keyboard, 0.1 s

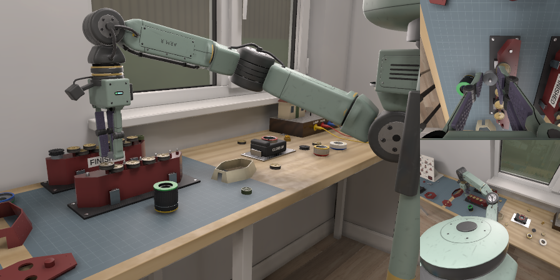R -206 195 715, 1 100 -1, -68 1 74, 26. Base. Camera 1113, 0 24 97, 100 0 0

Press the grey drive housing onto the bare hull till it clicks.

> a14 f2 x25
